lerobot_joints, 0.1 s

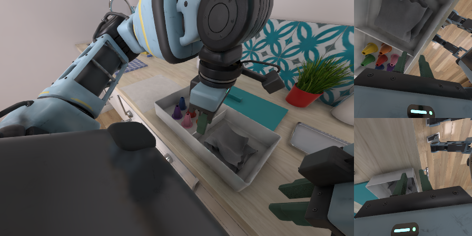R joints 152 25 -92 122 -61 77 6, 345 -24 1016, 0 15 -99, -100 1 1, 32. L joints 139 44 -79 126 114 -101 11, 372 166 1019, 0 0 -100, -96 -27 0, 32. Torso joints 342. Base. Head 49 46. Camera 188 61 1244, 45 53 -72, 76 -65 0
{"right_j1.pos": 151.9, "right_j2.pos": 24.7, "right_j3.pos": -91.7, "right_j4.pos": 121.6, "right_j5.pos": -61.2, "right_j6.pos": 76.6, "right_j7.pos": 6.1, "right_grip.pos": 29, "left_j1.pos": 139.1, "left_j2.pos": 44.0, "left_j3.pos": -79.0, "left_j4.pos": 126.0, "left_j5.pos": 114.3, "left_j6.pos": -101.0, "left_j7.pos": 11.5, "left_grip.pos": 30, "t1.pos": 342.2, "forward.pos": 0.0, "left.pos": 0.0, "turn_left.pos": 0.0, "pan.pos": 49.4, "tilt.pos": 45.7}

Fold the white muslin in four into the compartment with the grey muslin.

{"right_j1.pos": 151.9, "right_j2.pos": 24.8, "right_j3.pos": -91.6, "right_j4.pos": 121.6, "right_j5.pos": -61.2, "right_j6.pos": 76.6, "right_j7.pos": 6.0, "right_grip.pos": 29, "left_j1.pos": 137.3, "left_j2.pos": 46.8, "left_j3.pos": -75.9, "left_j4.pos": 129.8, "left_j5.pos": 115.5, "left_j6.pos": -102.1, "left_j7.pos": -0.1, "left_grip.pos": 30, "t1.pos": 342.2, "forward.pos": 0.0, "left.pos": 0.2, "turn_left.pos": 0.0, "pan.pos": 49.4, "tilt.pos": 45.7}
